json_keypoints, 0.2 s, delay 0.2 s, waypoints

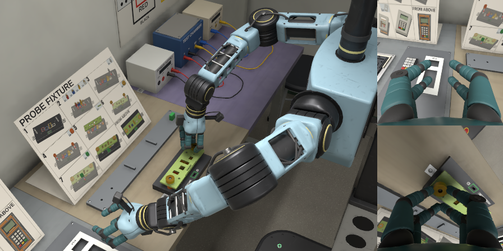R 439 96 64, 10 9 -99, -67 74 0, 18, tips 18 -17 130, 19 18 130, -19 5 126, -19 -5 126. L 459 491 111, 80 15 -58, 18 -98 0, 32, tips 19 24 131, 19 -24 131, -19 -24 131, -19 24 131. Base. Camera -65 999 1080, 36 -65 -67, -87 -49 0
{"right": {"points": [427.0, 85.1, 182.8, 452.0, 81.9, 63.9, 426.2, 110.4, 63.9], "thumb": [18.1, -17.0, 130.3], "index": [18.6, 17.7, 130.5], "middle": [-18.6, 5.1, 126.4], "ring": [-18.6, -4.8, 126.2]}, "left": {"points": [362.4, 473.6, 180.1, 463.5, 465.3, 110.9, 454.3, 516.8, 111.0], "thumb": [18.8, 24.3, 131.3], "index": [18.6, -24.2, 131.0], "middle": [-18.6, -24.1, 131.0], "ring": [-18.6, 24.1, 131.0]}, "base": [0.0, 0.0, 0.000]}

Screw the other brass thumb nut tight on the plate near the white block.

{"right": {"points": [425.6, 85.4, 183.1, 437.6, 68.8, 64.2, 445.2, 91.6, 64.2], "thumb": [18.3, 8.5, 117.8], "index": [18.6, -17.4, 110.5], "middle": [-18.6, -17.0, 111.9], "ring": [-18.6, 17.7, 111.7]}, "left": {"points": [362.1, 473.5, 180.3, 463.3, 464.9, 111.1, 453.9, 517.0, 111.2], "thumb": [18.7, 24.6, 131.4], "index": [18.6, -24.6, 131.0], "middle": [-18.6, -23.4, 130.9], "ring": [-18.6, 23.7, 130.9]}, "base": [-0.3, -0.7, 0.000]}
